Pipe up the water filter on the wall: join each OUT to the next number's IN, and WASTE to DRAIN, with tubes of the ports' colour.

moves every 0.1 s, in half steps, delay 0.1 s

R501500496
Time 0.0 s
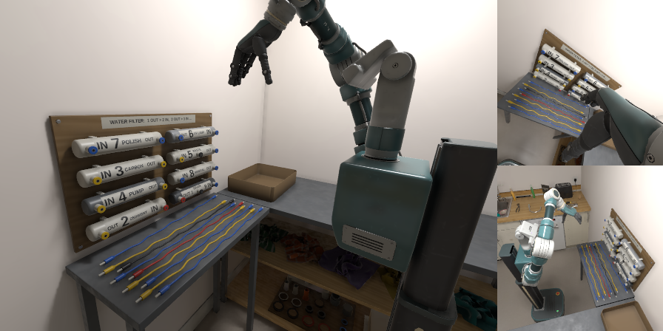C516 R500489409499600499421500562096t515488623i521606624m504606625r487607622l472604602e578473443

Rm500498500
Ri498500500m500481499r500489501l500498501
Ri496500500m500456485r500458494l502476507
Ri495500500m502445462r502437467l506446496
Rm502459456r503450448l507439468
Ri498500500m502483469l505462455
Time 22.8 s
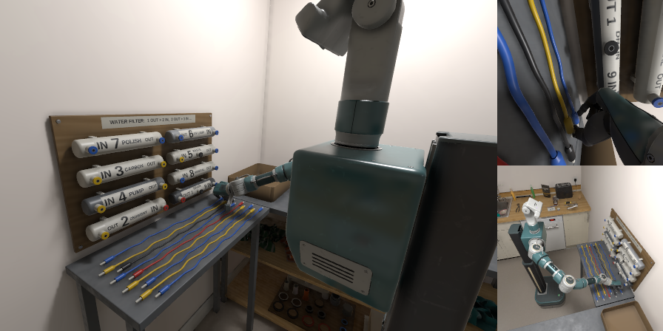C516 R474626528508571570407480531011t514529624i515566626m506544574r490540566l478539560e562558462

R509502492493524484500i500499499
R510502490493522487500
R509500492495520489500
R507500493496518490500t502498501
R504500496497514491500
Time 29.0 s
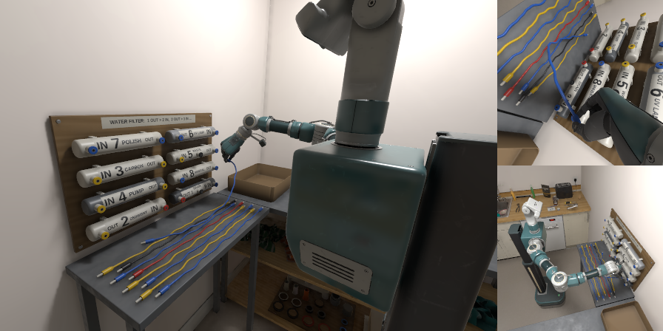C516 R481568519475574562433533434001t515536624i516560626m507545562r490543556l478542551e574530465

R493464504500468494500
R487472504501472496500
R483482508503478497500e449486496
R480490511503484497500
R480494511503490497500
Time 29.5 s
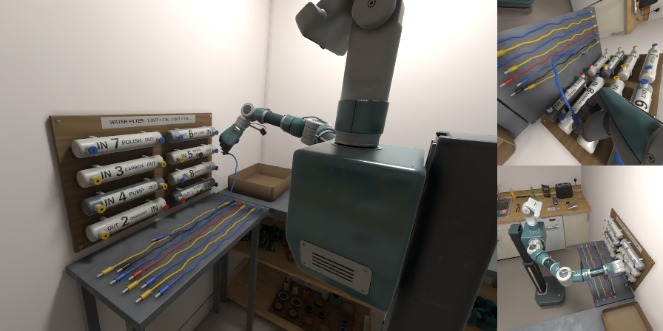C516 R477562521464575555452535420001t515536624i516560626m507545562r490543556l478542551e565527465

R487498504501494499500
hold
hold
hold
hold
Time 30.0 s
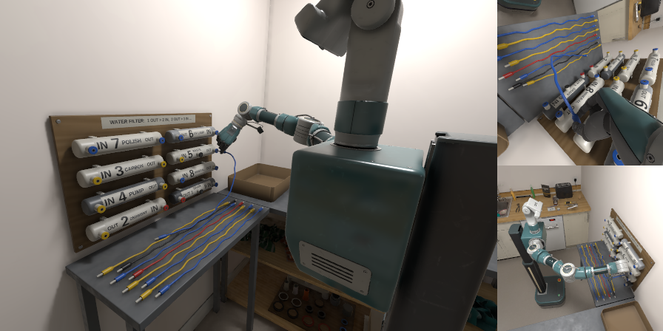C516 R474561523462575553457536417001t515536624i516560626m507545562r490543556l478542551e559526464

hold
hold
R500498494
hold
Rt500512496i503485495
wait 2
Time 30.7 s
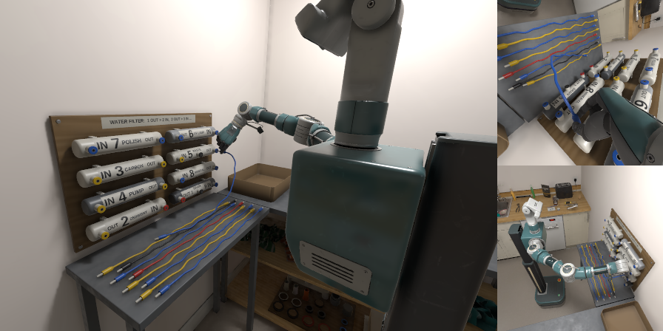C516 R474561523462575553457536418001t515536624i516560626m507545562r490543556l478542551e559526464

hold
R499498499500502497500
R496498501499504496500
R494498500
R497498500
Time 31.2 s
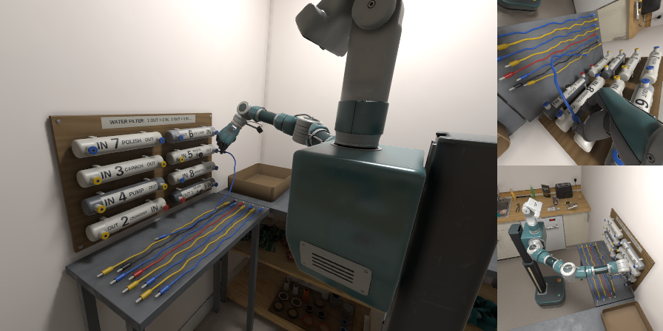C516 R474561523464576553456536418001t515536624i517559626m507545562r490543556l478542551e556526464

R497498500
R494498500
R493498498
R493498498
hold
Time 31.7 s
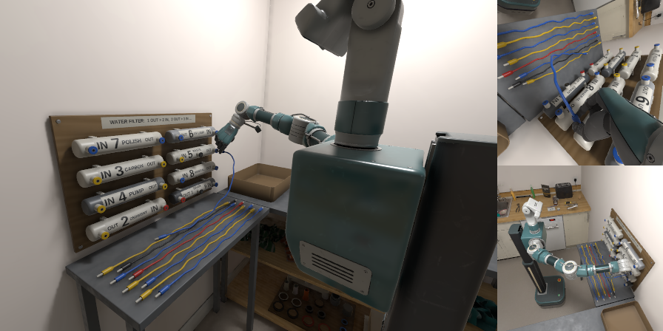C516 R472561525464577553456536418001t515536624i517559626m507545562r490543556l478542551e552526463

hold
hold
R500498497t500511497i501487496
R499496499t500509497i501488496
R497494497i501489496
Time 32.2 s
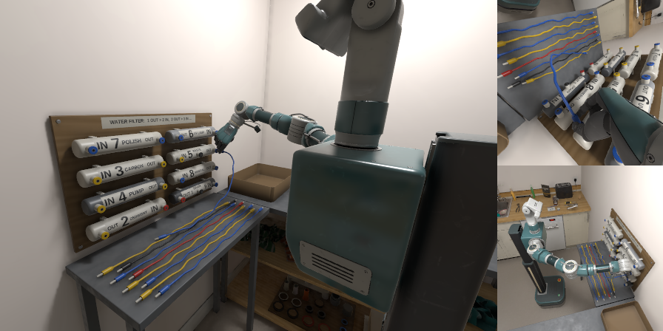C516 R472561525464577553456536418001t515536624i516560626m507545562r490543556l478542551e552526463

Rt500510497i502487496
R497498497t500512496i502486495
R496498499t500513496i502485495
Rt500514496i502484494
R496498499t501515495i503482493
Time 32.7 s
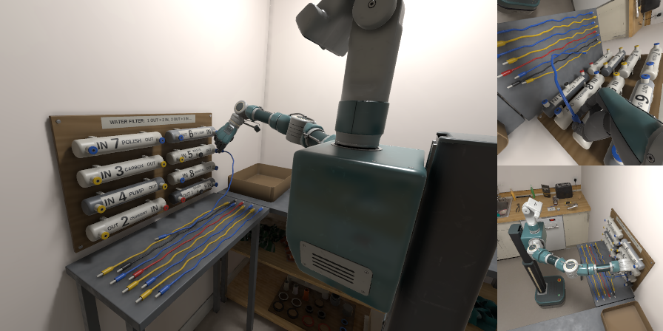C516 R471561525464577553456536418001t515536624i516559626m507545562r490543556l478542551e550525462

R496500499t501516495
hold
Rt500515494
hold
hold
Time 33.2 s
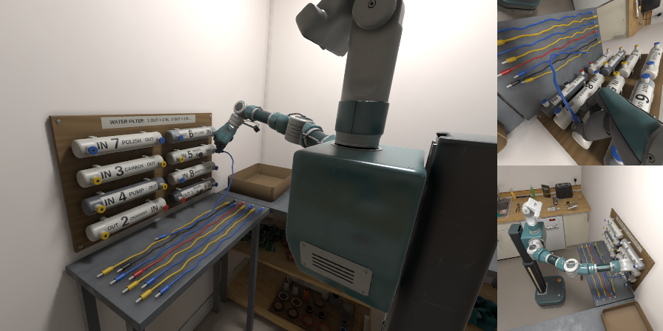C516 R471561526464577553456536418001t516536624i517559626m507545562r490543556l478542551e549526462

R497498497t501523491i503475489m500500501
R492498500t502530487i505469484
R487500501t502530486i505468483
R486500503
R484500504
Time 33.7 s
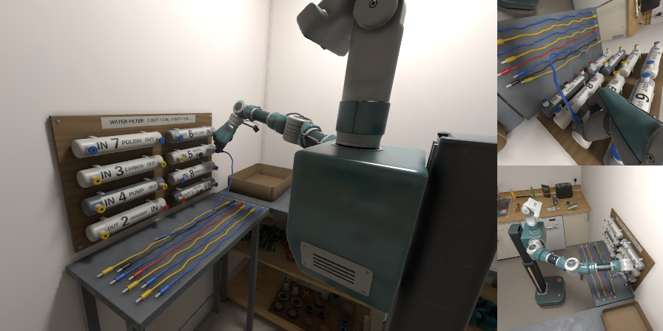C516 R470561526464577553456536418000t516537624i516559626m507545563r490543556l478542551e546525461

R484500504
hold
hold
hold
hold
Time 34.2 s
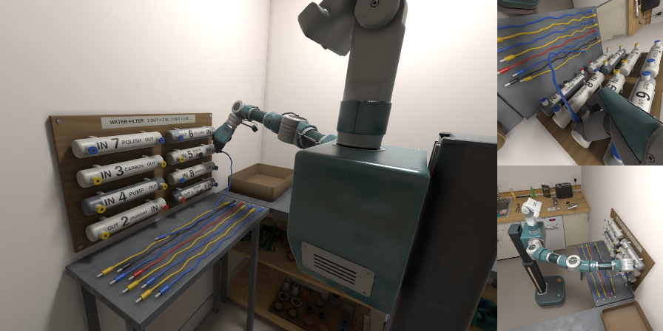C516 R469561527465577553456536418000t517538624i516559626m507545563r490543556l478542551e542525460

hold
hold
hold
R494498497t499522491i504475489
R497498497t499508497i501491497
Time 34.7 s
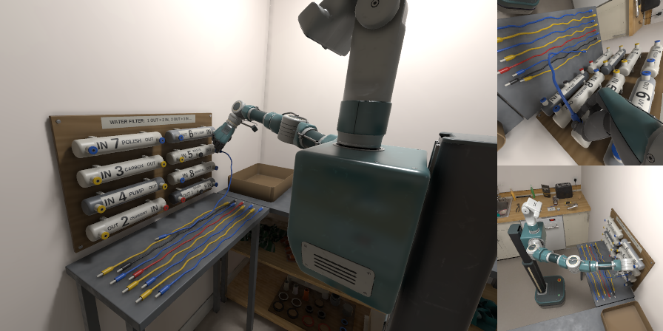C516 R469561527465577553456536418000t517538624i516559626m507545563r490543556l478542551e542525460

R499498496t500499500i500501500
R502496493t500499500i500501500
R509490486500502500500t500499500i500501500
R516482476499504501500t500499500i500502500
R516476465494510500500t499495500i499505500m500499502r500499501l500499501
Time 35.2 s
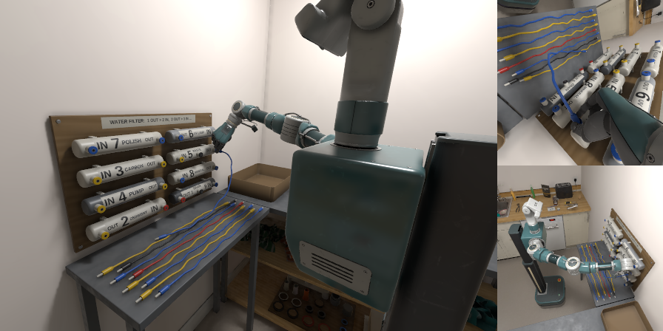C516 R469560526465577553455536418004t517534624i516561626m507545563r490543556l478542551e549525462

R514478456492516500500t499494500m500501504r500499502l500500503
R501484446487522498500t498495500m500499506r500498506l500499504e531490506
R491490442484526498500m500499503r500499504l501497504e523492503
R484492437482528501500i500499499m500498505r500497504l501498505e517494503
R484498435479530501500r500498503e518498502
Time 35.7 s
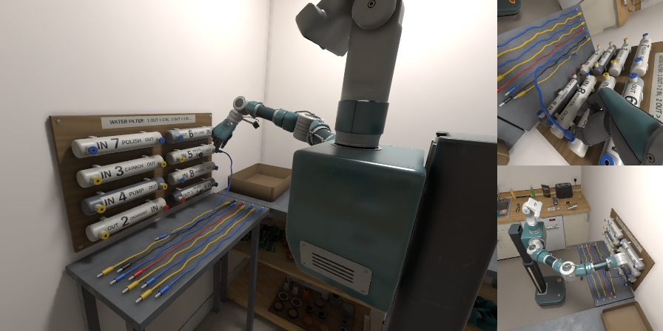C516 R470556515473582551443530424011t516529624i515566626m507544569r490541561l478540555e558523464

R484500435479532501500r500499503
R483502439480532502500m499500502l500500502
R483506442479532504500
R484510446479534504500m500501502r500501501
R485514450479534504500r500501501
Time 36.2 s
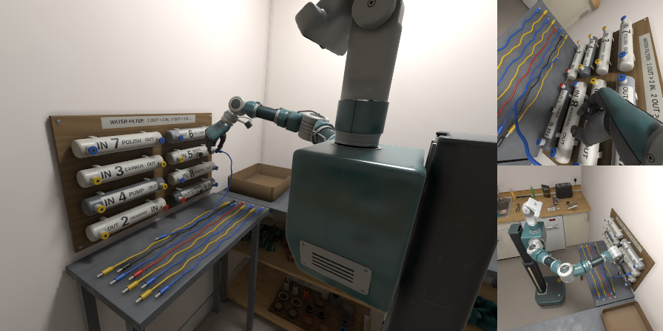C516 R466557499485590541422515439010t515529624i516565625m506543573r490539565l478539560e563523464

R488516453480532505500r500501501
R490520457482532504500e511500500
R489522460482532504500e508498500
R491524464482534504500
R492528466479534504500
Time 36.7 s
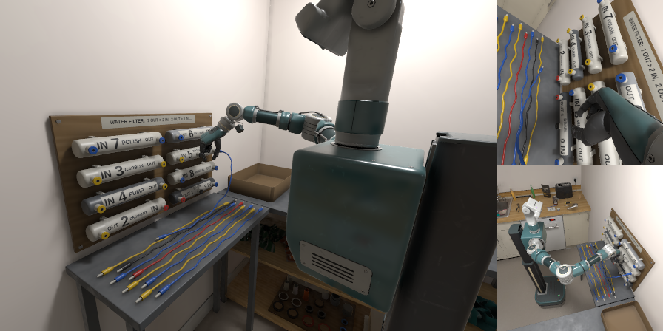C516 R462562487492596528407503464011t515529624i516565625m507544574r490540566l478539560e566523464

R492532469479532504500
R491532470482532504500
R491534470482534504500
R489536469482534504500
R488536470480532505500
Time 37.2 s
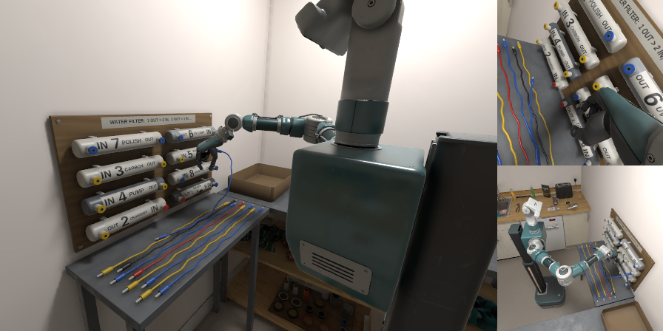C516 R460571479494599512400495495011t515529624i516565625m507544574r490540566l478539560e567525465

R486538469480532505500e494504500
R484540469480534505500
R481540466480534505500
R479542464480532505500
R478542463480532505500
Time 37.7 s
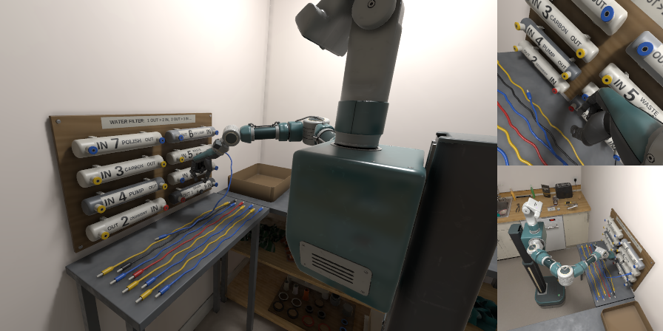C516 R455582471491599496404492526011t515529624i516565625m507544574r490540566l478539560e565526465

R475542460480532505500
R474542458480532505500
R471542458480532505500
R470544457479532507500
R468546456480532508500
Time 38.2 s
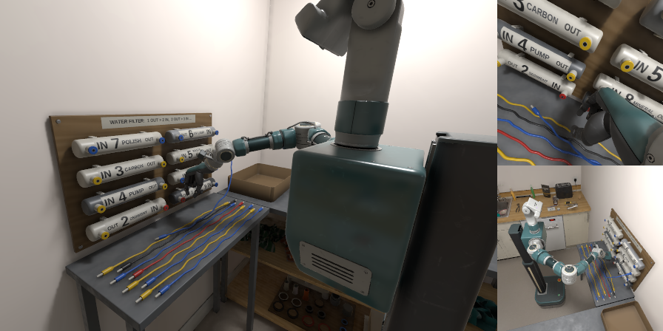C516 R448593460482597482416495554011t515529624i516565625m507544574r490540566l478539560e558531464

R468544456480532508500e461532494
R468542456480532508500
R468542458481530510500
R472538463484526510500
R475534468489524508500
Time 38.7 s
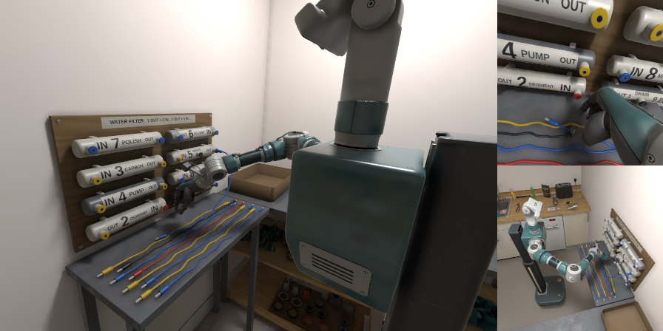C516 R437606448466590471437501578011t515529624i516565625m507544574r490540566l478539560e547544462

R481530474491518508500
R485528481494512506500
R493518490497508503500
hold
hold
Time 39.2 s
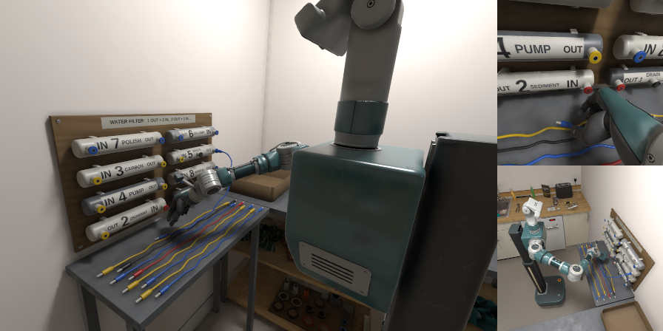C516 R433613444458586471447503585011t515529624i516565625m507544574r490540566l478539560e543550460

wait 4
R500498500
hold
hold
hold
R490506490501496499500t500505500i500497500
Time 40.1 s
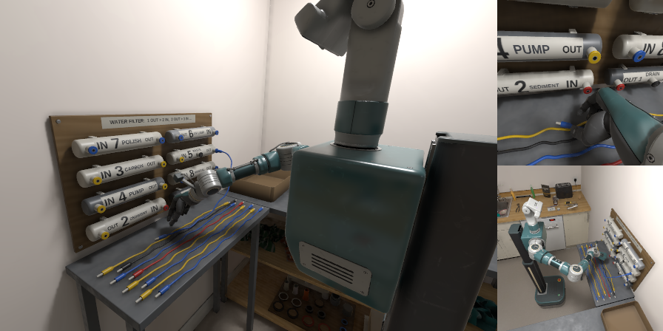C516 R433613444458586471447503585011t515529624i516565625m507544574r490540566l478539560e543550460

R478514483503494500500
R467520474504494499500i500497500e462504484
R460522470504492499500t500504500i500496500
R455526468504492499500t500504500
R458530471503492497500t499504500i500496500
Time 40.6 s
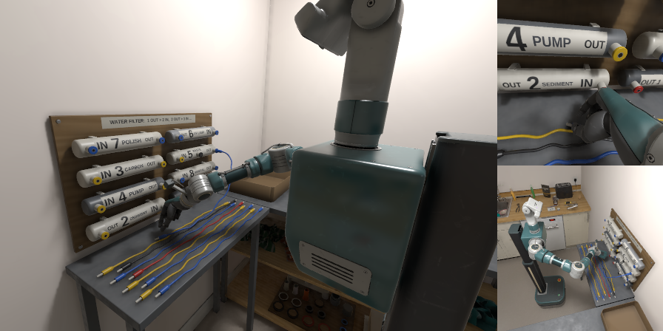C516 R425618439461587471442502582003t515535624i516561625m507544574r490540566l478539560e536551457

R469532477501494499500t499504500i500496500
R483532486503496500500t500504500i501496500
R494528494t500504500i500496500
R500520497t500504500i500496500
R501510499500500500500t500503500i500496500
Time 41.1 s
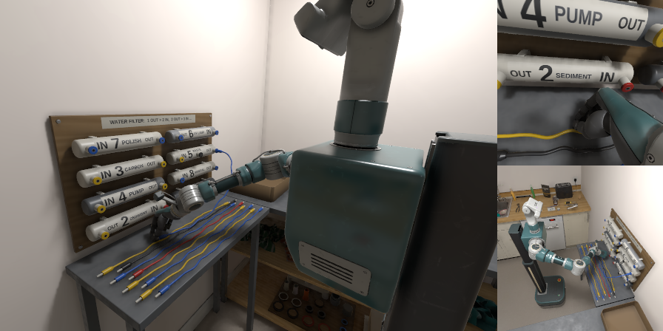C516 R419626436463588471439501579000t515541624i516555625m507544574r490540566l478539560e528557452

Rt500503499
Rt501512496i502489496m500500498r500500499l501500498
Rt502522491i504479490m500500497r500500497l501500497
Rt502522491i504479490m500500497
R500500497t502518492i503484492
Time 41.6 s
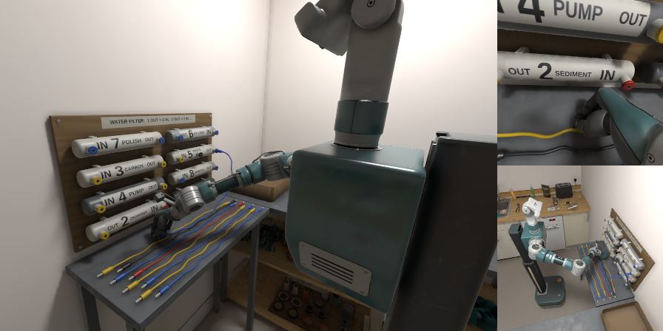C516 R420627436463588470439501579000t515543624i517552625m507544572r490540564l479539558e528558451

R499502496t501505496i501495497m500500501r500500501l500500501
R499502496500502500500t500491499i499508500m500500503r500500502l500500502
R500500494t500484500i499513501e496494499
Rr500500502
R501500496t499490501i498510501l500500501
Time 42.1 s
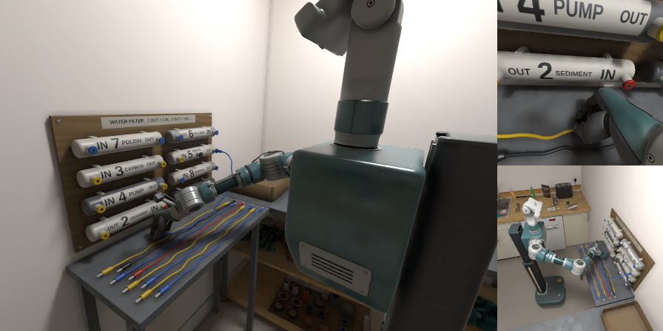C516 R419627435463588470440501580004t515533623i516560625m507544574r490540565l479539559e527557451

R506502500t500497501
R510502504i498505500
R515502510t500501500
R522504515
R528504520i499501501
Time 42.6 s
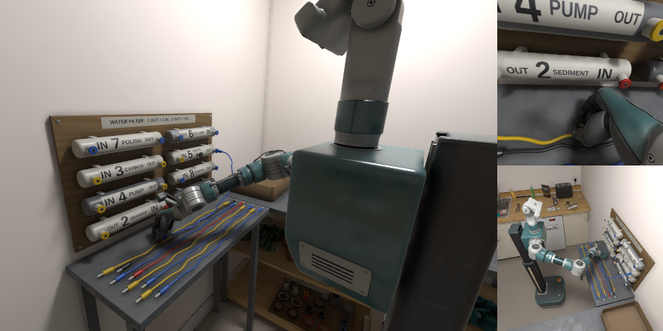C516 R421627436463588471439501580012t515528624i515566625m507544574r490540566l479539560e529557452

R531504520t500501500
R525504517i499500500
hold
R504504501i499500500
hold
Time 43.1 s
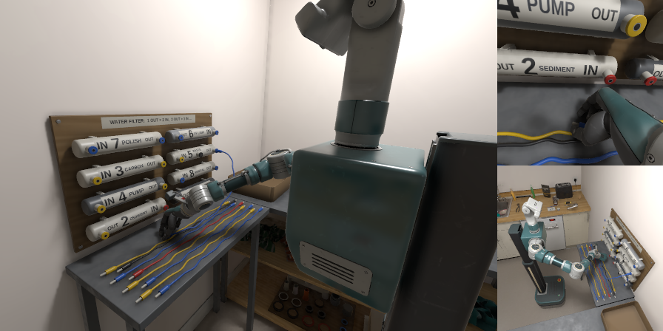C516 R427627440463588471439501580010t516529624i515565625m507544574r490540566l479539560e535557455

hold
Ri499500500
Rt499499500i499501500
hold
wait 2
R503502497
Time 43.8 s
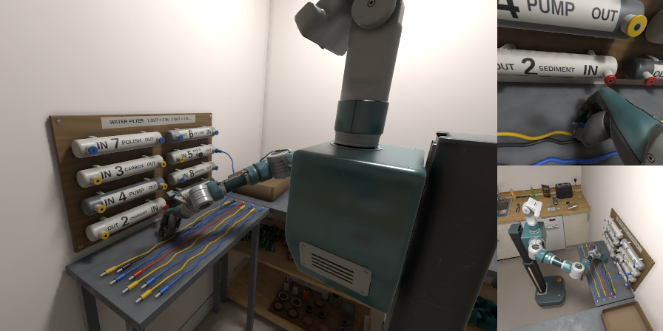C516 R426627440463588471439501580011t515529624i515565625m507544574r490540566l479539560e535557455

R501494499i500502500
R503482500
R504466501i500501500
R510456504499500499500i500499500e508466511
R520454512
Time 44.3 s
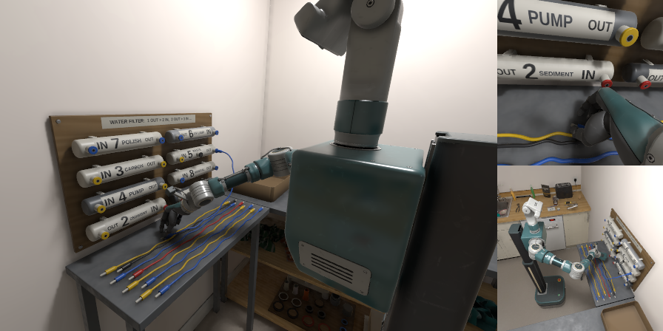C516 R427622441463588470440501580012t515528624i515566625m507544574r490540566l479539560e536555456

R525458517499498496500
R525468517
R518476513499500499500
R511486506
hold
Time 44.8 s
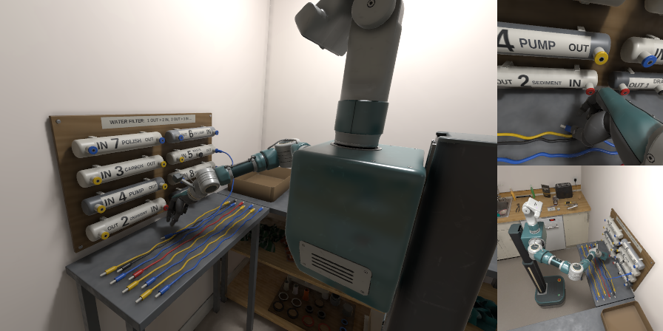C516 R433613445465588469439504580011t515528624i515565625m507544574r490540566l479539560e542547460

hold
hold
R490510487t500504500i500495500
R479520476503500500500
R468528464504500501500t500504500i500495500
R464532460503500503500t500504500i500495500e459522478
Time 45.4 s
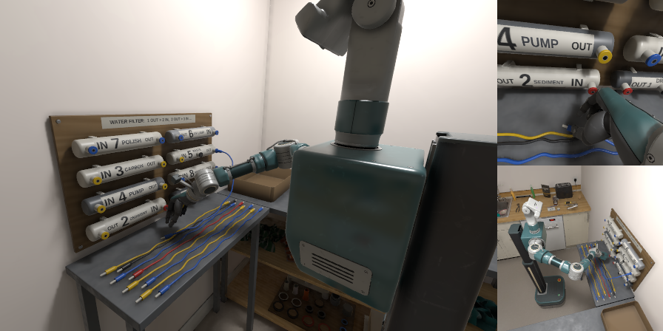C516 R430616442465589470439503579006t515532624i515561625m507544574r490540566l479539560e537550458

R472540466503500503500i500495500
R483540477t500504500i501494500
R493534487501500501500t500504500i501494500
R499524496t500504500i501494499
R500514497t500504500i500496499
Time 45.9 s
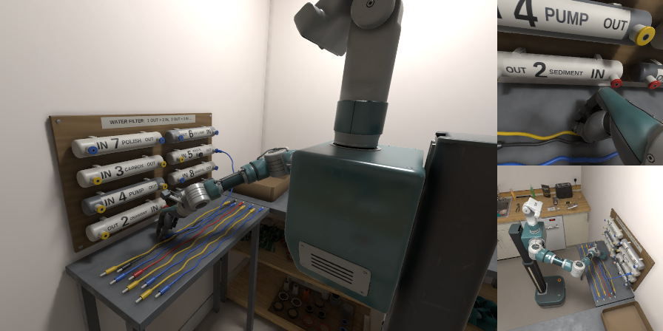C516 R424625437464589471439501579000t515537624i516554626m507544574r490540566l479539560e532555454

Rt500504500
Rt500505500i500499500
Rt500503499i500497499
Rt500507497i501492497r500500499l500500499
Rt500503498i501497499
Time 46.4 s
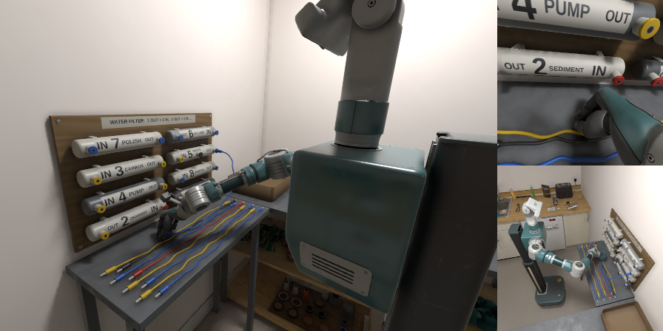C516 R424627437463588471439501579000t515540625i517552626m507544574r490540566l479539560e532557454

R503502497501502499500t500495499i499507500r499500500
R503502497t499490500i498513500r500500501l500500501
Rt499489501
Rt499490501i499511500
R503502500t499492501i499508501
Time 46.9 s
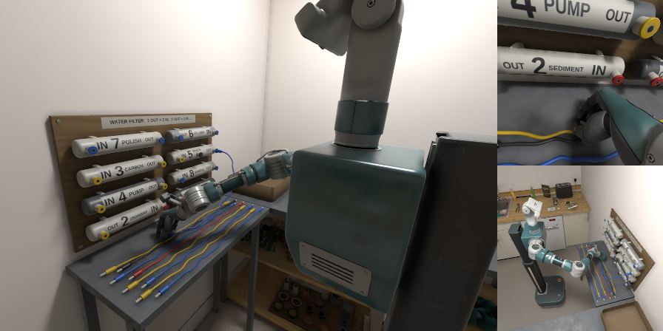C516 R425627437464589472440501580005t516532624i516561625m507544574r490540566l478539560e532557454

R507502502
R513504507i499504501
R521504513
R527504519t499501500i500501500
R529504519t500510498i501493498m500500499r500500499l501500499e524494513
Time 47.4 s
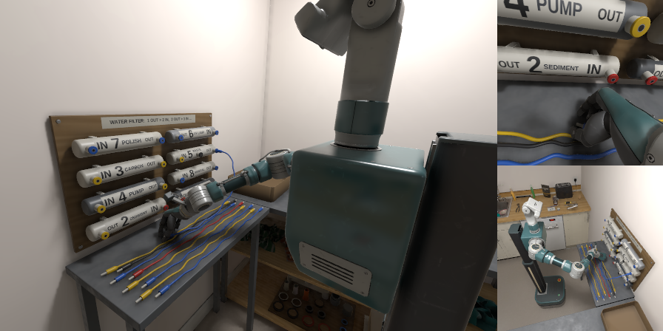C516 R427627439463589472440500580014t516526625i515566625m507544574r490540566l478539560e534557455

R528504518t501517496i502486496m500500497r500500497l501500497e522494512
R518504510t501522493i503480493e515496507
Ri502486495m500500497r500500497l501500497
Rt499505499i500496499m500500497r500500497l501500497
Rt498496502i499505502m500500497r500500497
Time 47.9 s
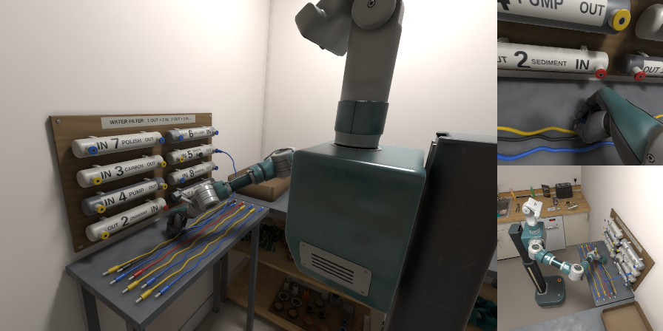C516 R432627442464589472440501580000t517540622i517555622m507544570r491540563l479539556e539556457

Rt498495502m500500497r500500497l500500498
R501500499t498495501i499504501m500500497r499501498l500501499
Rt500498500i500501500m500500499r500501500
R500500497t500502499i500498499m500500502r500500501l500500501
Rt500501500i500499500m500500502
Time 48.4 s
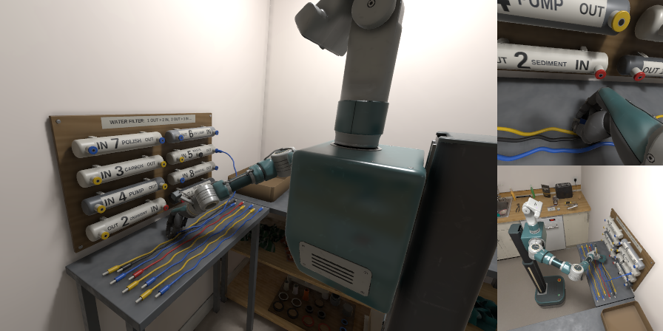C516 R432627442464589472440501580000t517537623i516558624m507544567r490540560l479540554e539555457

Rt500500499i500501500
Rt500498500i500502500
hold
Ri500502500
hold
hold
